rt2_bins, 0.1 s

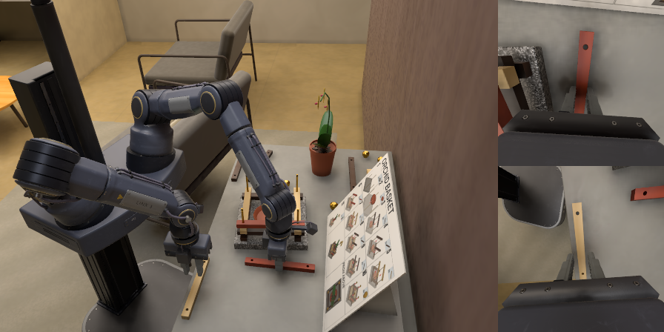R 420 -122 76, 0 1 -100, 94 34 0, 27. L 588 50 14, 0 0 -100, 33 -94 0, 19. Base. Camera 955 -640 937, -44 68 -59, 86 50 -6

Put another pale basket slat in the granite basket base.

0 128 128 128 127 128 127 176 128 128 134 128 128 128 255 128 128 128
